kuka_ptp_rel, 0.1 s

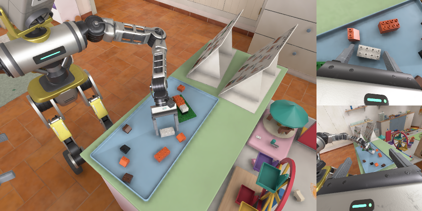R joints 44 48 -5 89 -53 89 -51, 456 -239 343, 10 98 -17, 99 -10 3, 110. L joints 49 64 -68 107 -126 42 23, 512 250 27, 58 -28 -77, -44 -90 0, 84. Torso joints 321. Base. Camera 856 -93 774, -49 42 -76, 65 76 0

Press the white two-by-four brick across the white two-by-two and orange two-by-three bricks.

L: PTP_REL {A1 -0.04, A2 0.00, A3 0.00, A4 0.07, A5 -0.18, A6 0.03, A7 0.12}
L: GRIP(43.9)
